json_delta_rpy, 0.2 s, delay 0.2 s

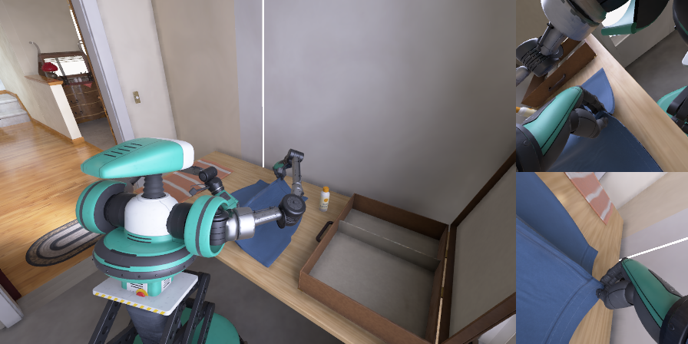R 703 -334 74, 24 -12 -96, 48 88 1, 0, tips 15 44 122, 17 59 126, 3 53 124, -13 50 122, -28 52 109. L 300 -177 74, -2 -1 -100, 38 93 -2, 2, tips 15 -43 122, 19 -61 125, 4 -60 125, -12 -55 122, -28 -56 109. Base. Camera -436 -517 785, 83 23 -50, 26 -97 -1

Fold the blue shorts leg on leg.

{"right": {"position": {"x": -1.8, "y": -1.0, "z": 14.3}, "rotation": {"roll": -0.3, "pitch": -0.7, "yaw": 0.0}}, "left": {"position": {"x": -0.7, "y": -0.1, "z": 14.5}, "grip": 0.00}}
